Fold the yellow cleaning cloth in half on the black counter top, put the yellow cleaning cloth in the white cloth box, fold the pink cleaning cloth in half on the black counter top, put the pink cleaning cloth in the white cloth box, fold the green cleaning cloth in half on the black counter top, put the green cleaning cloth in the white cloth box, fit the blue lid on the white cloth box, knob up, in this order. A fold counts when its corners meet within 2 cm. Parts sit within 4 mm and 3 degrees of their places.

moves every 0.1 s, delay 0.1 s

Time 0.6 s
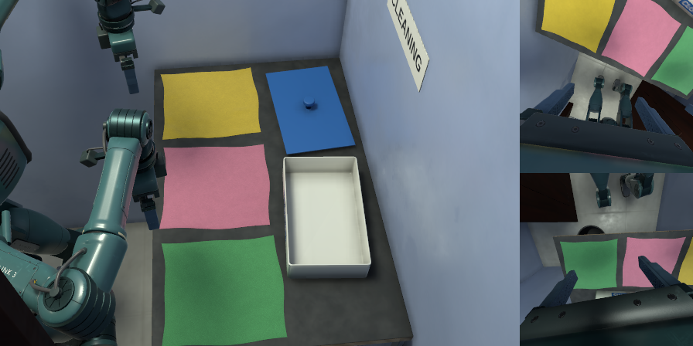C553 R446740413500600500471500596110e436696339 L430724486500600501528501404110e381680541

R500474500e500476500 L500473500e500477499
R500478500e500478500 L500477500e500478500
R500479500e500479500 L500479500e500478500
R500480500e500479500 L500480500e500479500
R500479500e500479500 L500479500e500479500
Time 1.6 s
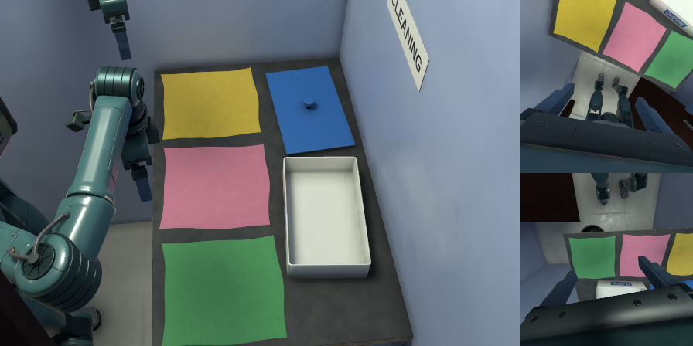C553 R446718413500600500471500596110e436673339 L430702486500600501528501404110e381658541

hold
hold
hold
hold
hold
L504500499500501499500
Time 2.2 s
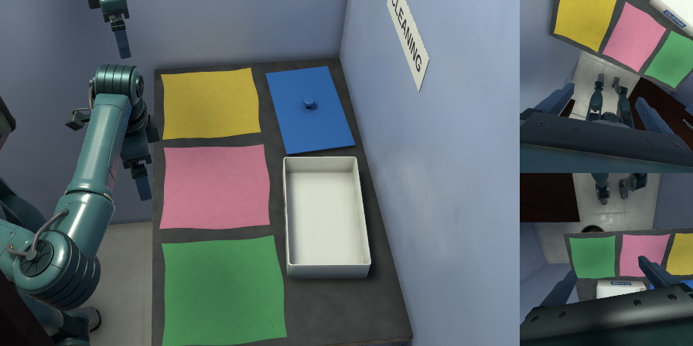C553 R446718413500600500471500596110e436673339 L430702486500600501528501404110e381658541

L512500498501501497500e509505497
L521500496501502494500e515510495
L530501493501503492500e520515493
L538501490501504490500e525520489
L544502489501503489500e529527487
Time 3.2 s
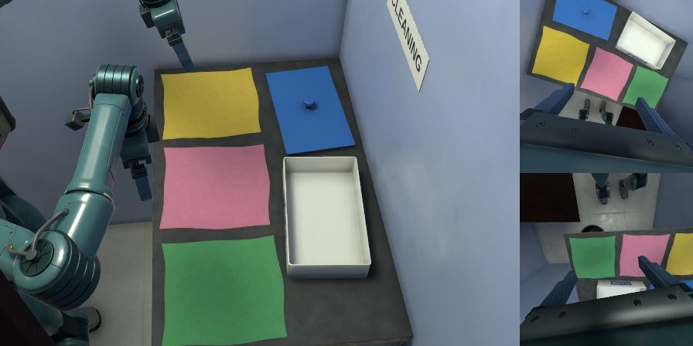C553 R446718413500600500471500596110e436673339 L468706478530595499525491404110e404684528

Re500501500 L538529503495490496500e516550477
L532535507495489499500e512547477
L524539509496489502500e507543478
L516542510497489504500e503542479
L510539509498490504500e501535482
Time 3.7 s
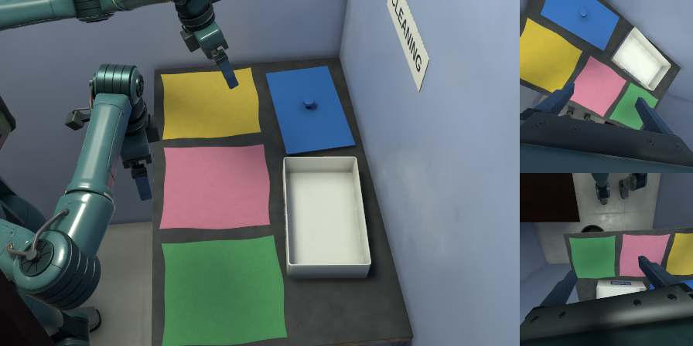C553 R446718413500600500471500596110e436673339 L483723481530595497543484411110e410708516

L506533508499492504500e499526486
L503523506499495503500e499517491
L501513503500497502500e499509495
L500505501
L500500500500500500500
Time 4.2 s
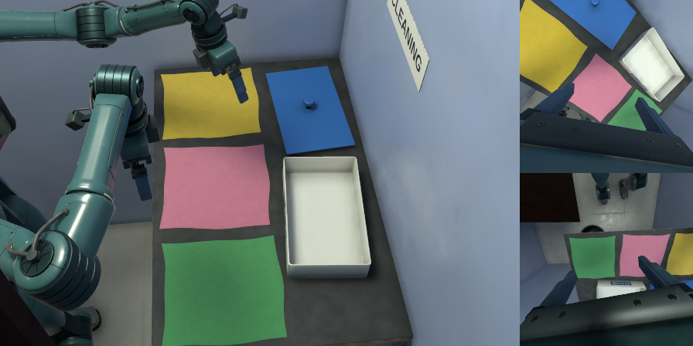C553 R446718413500600500471500596110e436673339 L485734484525597498551485416110e410716511

hold
L500500500
B501500502
B506501513
B514503530
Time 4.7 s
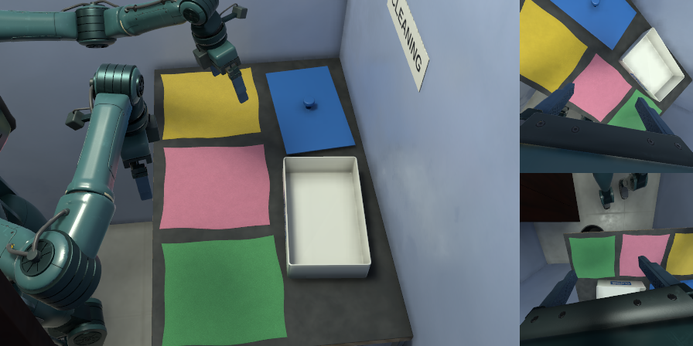C553 R447718414500600500470500595110e438673340 L484733486526597498552484416110e409716513

B522505548
B528507560
B530507565
B529507562
B524506552
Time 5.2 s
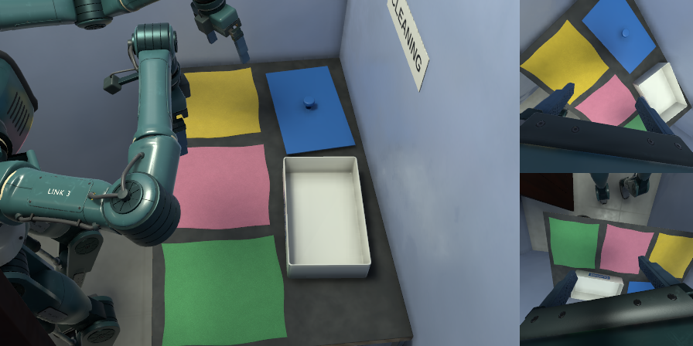C553 R459718444500600500451500587110e466673369 L482734521525597503568484429110e402716532

B517504537
B508501518
hold
hold
hold
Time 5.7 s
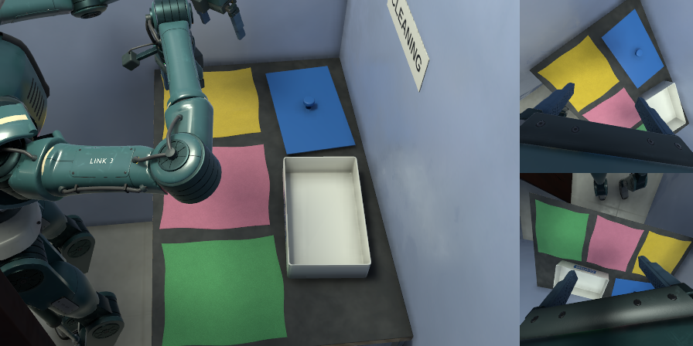C553 R462718453500600500445500584110e474673379 L479734532525597505573484433110e399716538

hold
hold
hold
hold
R499501501501501501500
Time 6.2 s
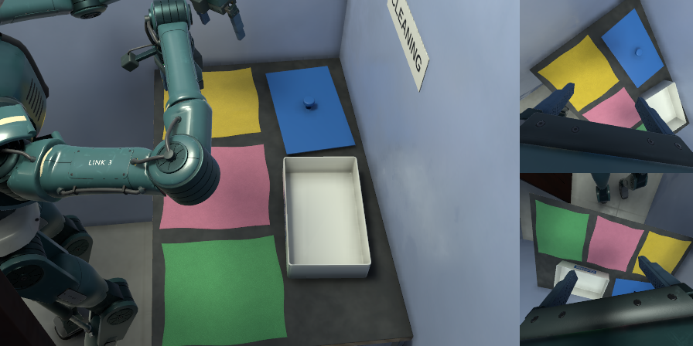C553 R462718453500600500445500584110e474673379 L479734532525597505573484433110e399716538

R496504502502504505500
R490507504505509511500
R485509507508515517500
R481510510510521523500e501525485
R480508512510528529500e499529479
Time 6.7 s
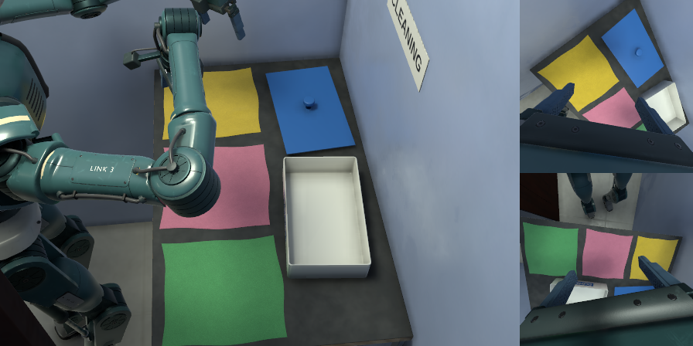C553 R456722456478597512466480592110e474680375 L479734533525597505573484433110e399716538

R481503513510534535500e495530475
R486497515508538540500e492530471
R495491515506542544500e489531470
R507488514504546546500e483527467
R520487510502547548500e479524464
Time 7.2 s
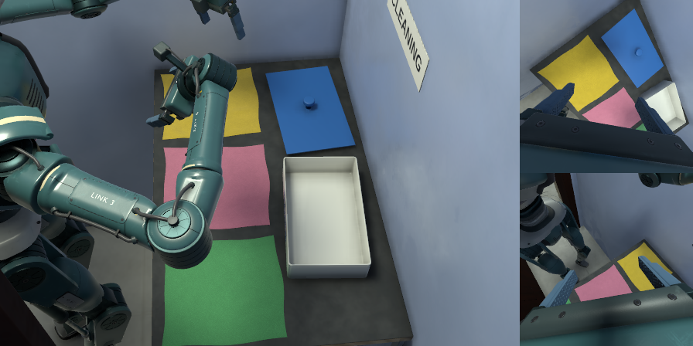C553 R451720464442561554553478582110e469695360 L479734533525597505573484433110e399716538

R533487505500546549500e477519466
R544491498498545549500e476513469
R550496492497542546500e475505469
R552501486498539542500e477501475
R551505482499535538500e479498478
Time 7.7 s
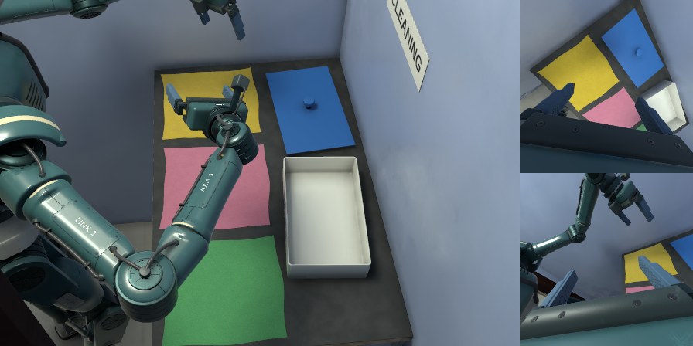C553 R474716462468522592586548518110e458700344 L479734532525597505573484433110e399716538

R545508479499530532500e481496483
R536509480499524525500
R527507484499518518500
R517505489499511511500
R508503495500505505500
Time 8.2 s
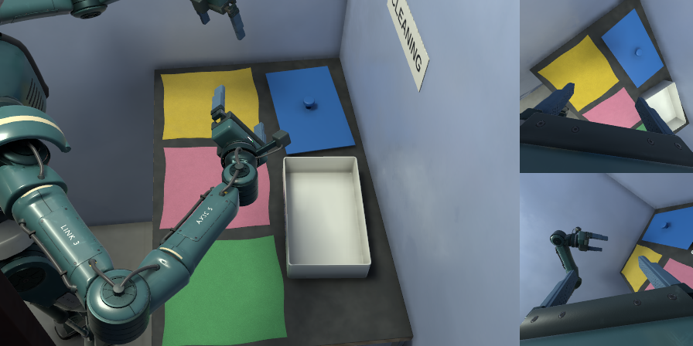C553 R491720454498517598560579487110e451698338 L479734532525597505573484433110e399716538

hold
hold
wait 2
R500499500500500500500
R501498503501501502500
R503496507503503507500
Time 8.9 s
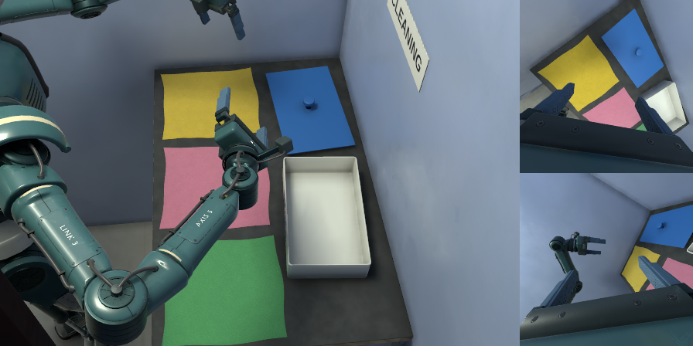C553 R492720453500517599558580486110e451698337 L479734532525597505573484433110e399716538

R507494513506506514500
R511493519508510521500e509513510
R515493522511513529500e510519511
R518494523514515537500e510524513
R522498522516517544500e510528516
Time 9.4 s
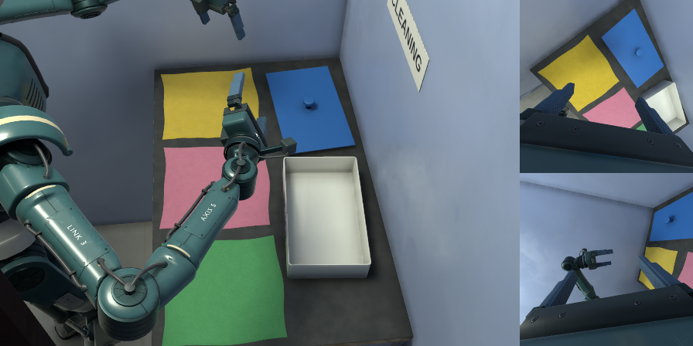C553 R497717462512506599522597492110e455706343 L479734533525597505573484433110e399716538

R524506519517519551500e507533517
R525516514519520558500
R524528507520521564500
R521542500519523568500
R515553493518524568500e486546515
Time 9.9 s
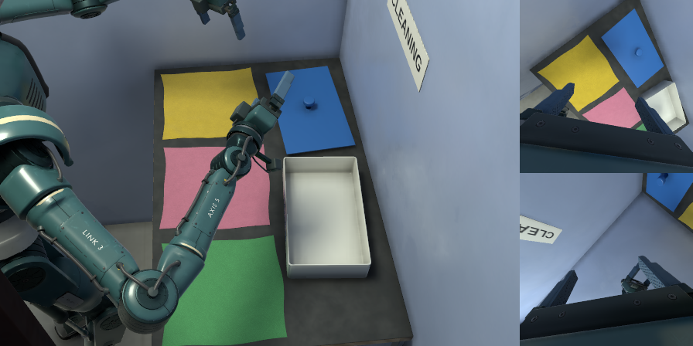C553 R509725469543506590431566529110e456725351 L479734532525597505573484433110e399716538

R507562488516524567500e480546514
R497567483514524565500e476543513
R486567481512523563500e473538511
R475564480510522560500e472534509
R468557480508520555500e471529508
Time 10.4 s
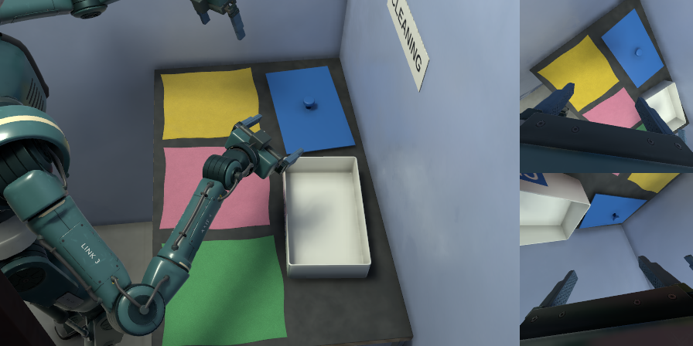C553 R510754463551542575430469565110e446743356 L479734533525597505573484433110e399716538

R464549481506518549500e471525507
R464540483504515542500e474520506
R467531486503512535500e478515504
R474522488502509527500e483511503
R482514492501506518500e488507502
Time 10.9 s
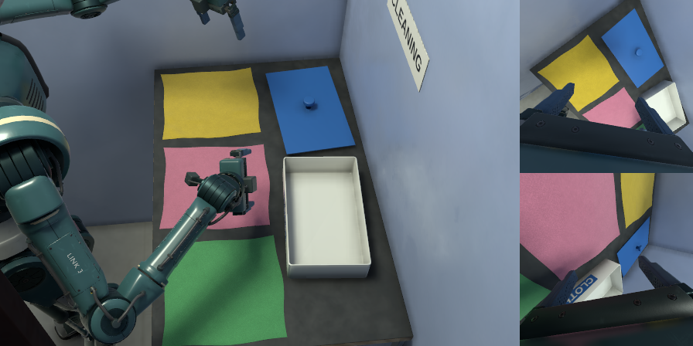C553 R490779452521570569505429571110e430756359 L479734533525597505573484433110e399716538

R490507496500503509500e494503501
Re498501501
hold
hold
R500500500
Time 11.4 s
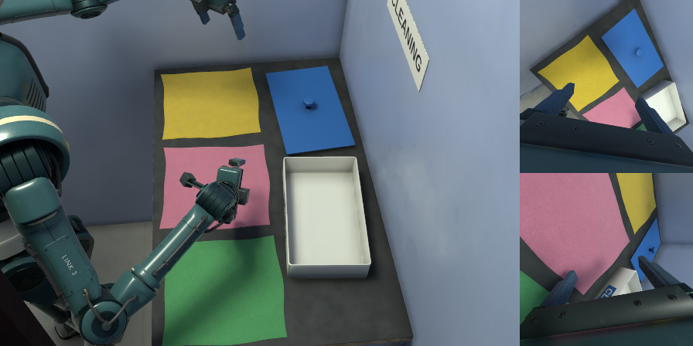C553 R487782451515572568516430570110e428757360 L479734533525597505573484433110e399716538

R500500500500500500495 L500500500500500500495
R498501506499502503500 L498506503500498501500
R496503514498506507491 L496515507499494502489
R494506522497510510500 L494524511498491502500
R492507526497512512492 L493527513498490502493
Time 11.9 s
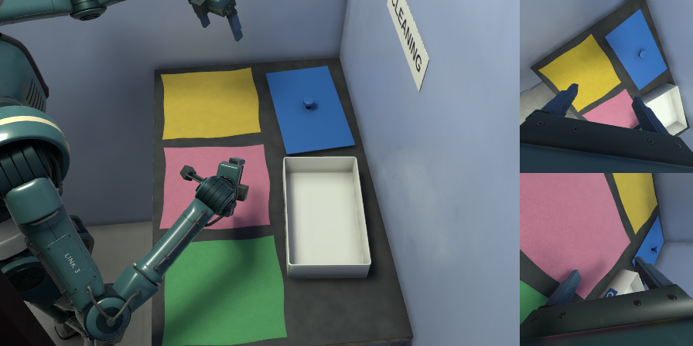C553 R486783454514574566525433570097e429758362 L478738534523597505577485438097e399717538

R491507528496513512500 L492528513499490503500
R491507529496513512493 L492529513499489503492
R491507529496513512500 L492531513499489503500
R491508529495514513492 L492531514499488503492
R491507529495514512500 L492530514499488503500
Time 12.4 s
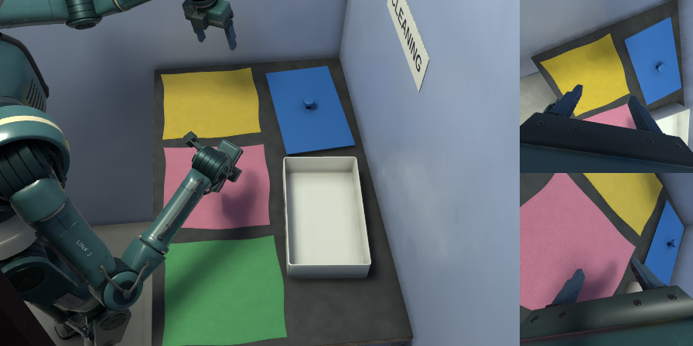C553 R480787471511583555557449564074e432765383 L473755542517598507589488456074e394726539

R491507529495514511492 L492530514499489503493
R491507529495514511500 L492530514499489503500
R491508530495514511493 L492531514499489503492
R491508530495515511500 L492531514500488503500
R491508530495515510492 L491531514500488503492
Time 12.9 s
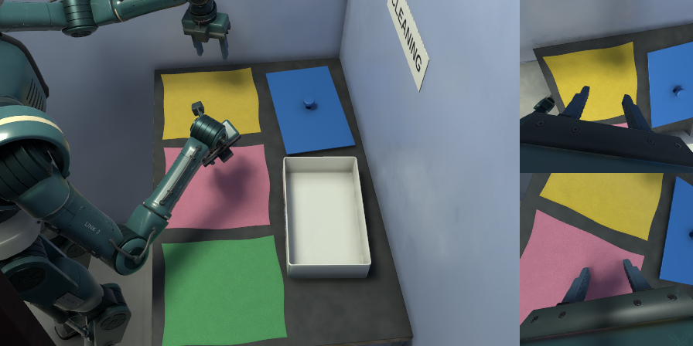C553 R476791486506589545581469550059e431766403 L469771549510599508597492476059e391731538

R491507530494515510500 L492530514500488503500
R491507530494515510492 L492531514500489503493
R491507529494515509500 L492531513500489502500
R492507528494514508495 L492530513501489502494
R492506526494513507500 L492527512501490502500
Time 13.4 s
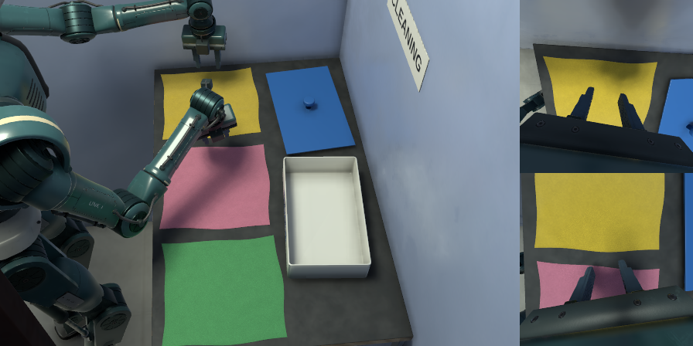C553 R471795500501594534594488530039e430763419 L466785556504600509600496495040e390734537

R493506523495512506496 L493524510500491502496
R494505520496511505500 L494521509500492502500
R495504518496509505500 L496518508501493502500
R497502512497506503500 L497511506501495501500
R499501505
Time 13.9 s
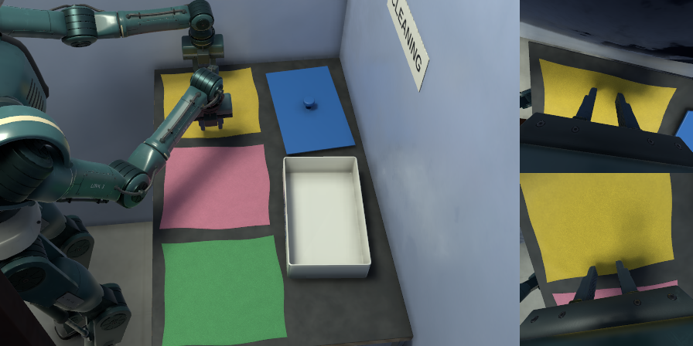C553 R467797511497597525599500512034e429757434 L462797561499600510599500510034e391735535

hold
L500500500
L500501500
R498508500 L503508502
R496518501500499500500 L507517504500499500500
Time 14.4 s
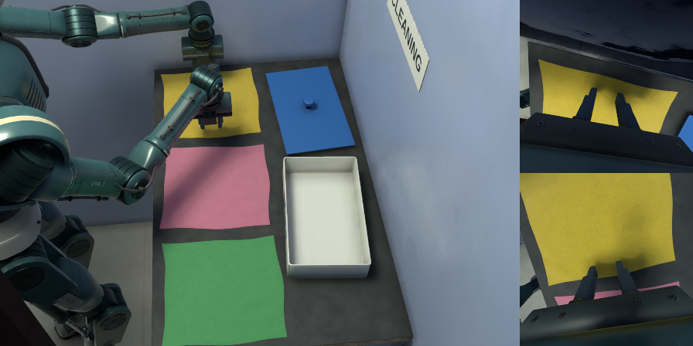C553 R467798512497597525599500511034e429756435 L463798562499600510599500511034e392734534

R496519502500498500500 L507517504
R498512502 L503511502500499500500
R499509502500500500497 L500510501
R500509502500500501490 L500509501
R501508502 L500508501
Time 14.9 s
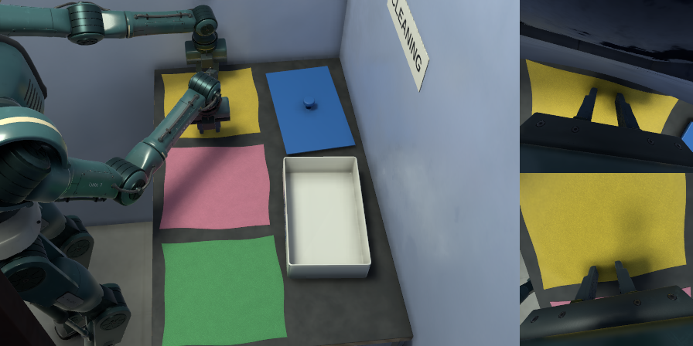C553 R465802512496597525599500513025e428756436 L464801563500600510599499512033e398729530

R503507501500500500509
hold
hold
hold
hold
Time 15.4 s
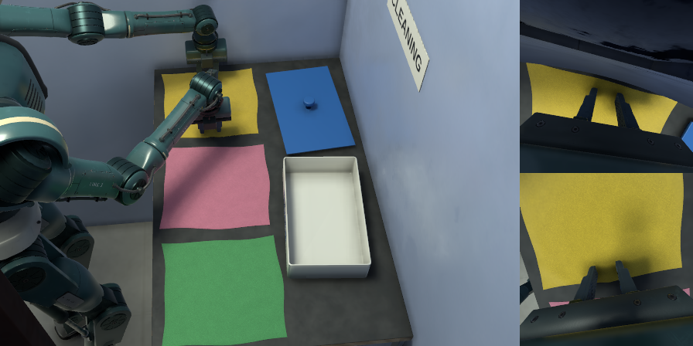C553 R467802512497597526599500513034e429756436 L465801563499600509599499512033e398730531

hold
R499507501499501501490 L500508501500500501490
R499508501 L500507501501500500500
R499508501500500501490 L500507501501499499490
R500507500500500500490 L497506500500499500490
R500507499500500500490 L497507500500499501490
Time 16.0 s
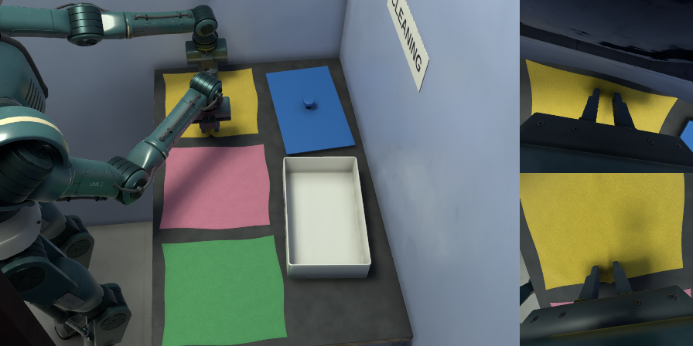C553 R466802513496597526599501513016e429756436 L465801563501600510599498512020e396731531

R501508499499500500492 L499507501500500501490
R501508499499500501493 L500508501500500500493
R501507499 L499507501500500500494
hold
R501507499499500500495
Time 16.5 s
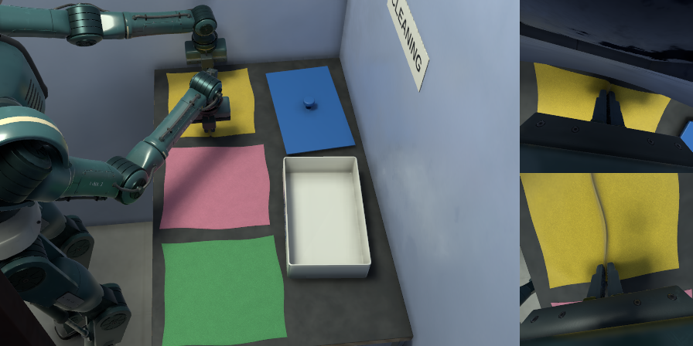C553 R466802513496597526599501513006e429756436 L465801563501600510599498512002e396731531

hold
hold
R502494499500500497500 L501494501500500498500
R504479499500500493500 L503479501500500495500
R507462501501500489500 L507462501501500491500
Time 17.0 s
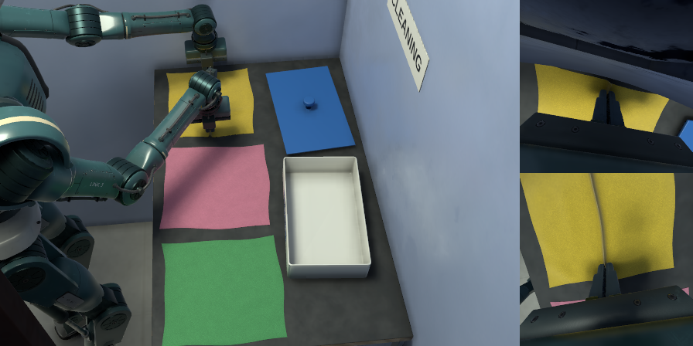C553 R467799513500597526599496513002e428757435 L465798563504599510599495512002e392734534

R510453500501500487500 L510453500502500488500
R517451500501500486500 L517452501501499487500
R523453501501500485500e515491502 L523454501501499487500
R529457501501500486500 L530457501501500486500
R533462501501500487500 L534462501502500487500
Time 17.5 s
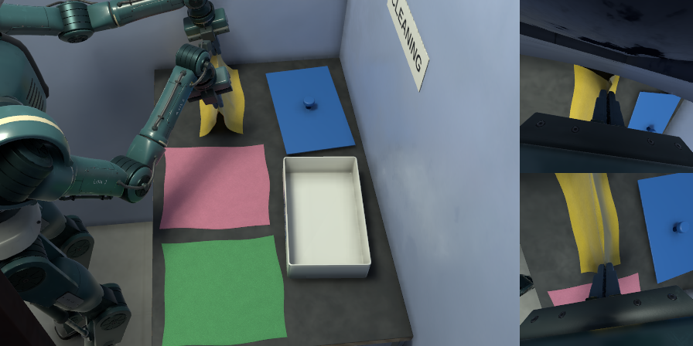C553 R477774513524593528595471512002e433754436 L475774563526596513595472512002e388734539

R538473500501500489500 L539473500501500489500
R540485500501500492500 L540486500501500492500
R536496500 L536498499
R529503500500500498500 L529504500
R515511500500500501500 L514511499500500502500
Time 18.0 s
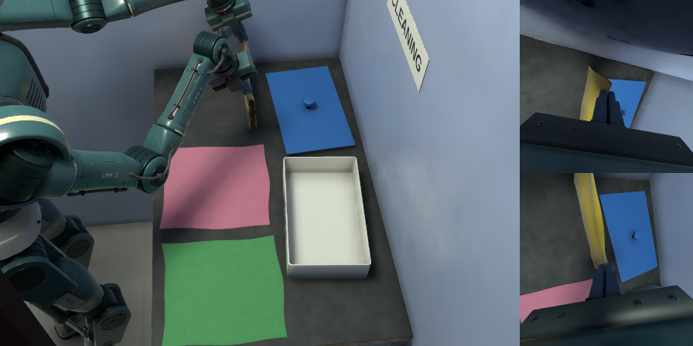C553 R495768514535589529591461512002e442747437 L494767564537592514591461512002e402719532

R495520500500500505500 L494520499500500505500
R479526500499500508500e492509497 L479527500499500508500
R472528500499500509500 L471529501499500509500
R471528499499500510500 L470527501499500510500
R469529500499500511500 L469528499499500510500
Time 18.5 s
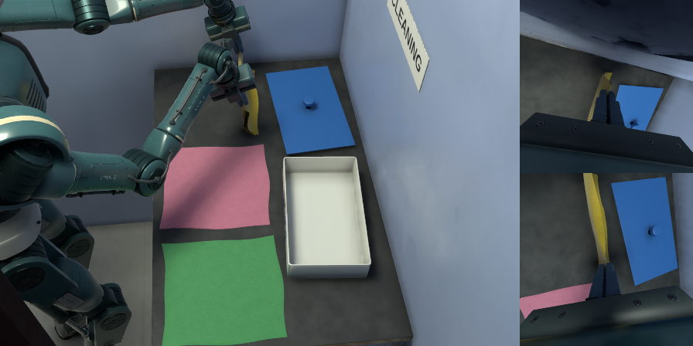C553 R486780513523593528595473513002e437751436 L484779564525596512596474512002e400724532

R468530500499500511500 L469529499499500510500
R467531500499500511500 L467531499499500511500
R468530499499500510500 L468529500499500511500
R471528499499500510500 L470527499499501510500
R474525500499500509500 L473524500499500509500
